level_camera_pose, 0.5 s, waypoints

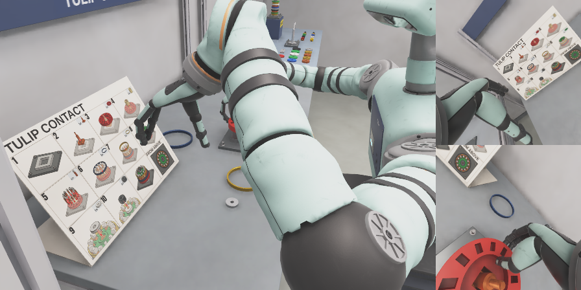R 56 487 992, 13 99 -7, -93 15 33, 21, tips 14 23 104, 20 56 105, 5 56 105. L -69 258 449, 0 100 0, 99 0 -17, 81, tips 13 10 103, 18 -89 104, 3 -89 105. Base. Camera 563, 0 51 86, 100 -1 0
R514622498513599493407515533021t500500500i500500500m500500500 L483564362500600500599500483081t500500500i500500500m500500500 B500500500

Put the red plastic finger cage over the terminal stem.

R514628498513599493407515533006t504530487i498485495m499487495
